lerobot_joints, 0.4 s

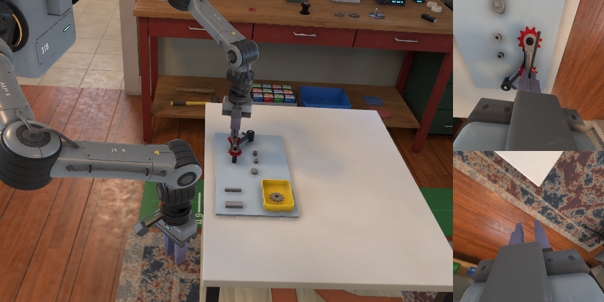R joints 69 53 -89 88 -74 -12 70, 480 -343 110, 0 0 -100, 81 -59 0, 25. L joints 80 29 -109 69 -65 0 44, 558 240 94, 0 0 -100, -100 -3 0, 3. Torso joints 525. Base. Camera 642 -1099 984, -6 81 -59, 99 13 7
{"right_j1.pos": 69.3, "right_j2.pos": 52.6, "right_j3.pos": -89.4, "right_j4.pos": 88.3, "right_j5.pos": -73.6, "right_j6.pos": -11.9, "right_j7.pos": 69.9, "right_grip.pos": 27, "left_j1.pos": 80.5, "left_j2.pos": 29.2, "left_j3.pos": -108.8, "left_j4.pos": 69.3, "left_j5.pos": -65.3, "left_j6.pos": 0.2, "left_j7.pos": 43.6, "left_grip.pos": 4, "t1.pos": 525.4, "forward.pos": 0.0, "left.pos": 0.0, "turn_left.pos": 0.0}

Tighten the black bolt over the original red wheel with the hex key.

{"right_j1.pos": 69.4, "right_j2.pos": 52.8, "right_j3.pos": -89.3, "right_j4.pos": 88.5, "right_j5.pos": -73.8, "right_j6.pos": -11.9, "right_j7.pos": 70.0, "right_grip.pos": 27, "left_j1.pos": 86.9, "left_j2.pos": 28.6, "left_j3.pos": -121.1, "left_j4.pos": 74.5, "left_j5.pos": -57.7, "left_j6.pos": 5.6, "left_j7.pos": -4.3, "left_grip.pos": 0, "t1.pos": 524.5, "forward.pos": -0.1, "left.pos": 0.0, "turn_left.pos": 0.0}
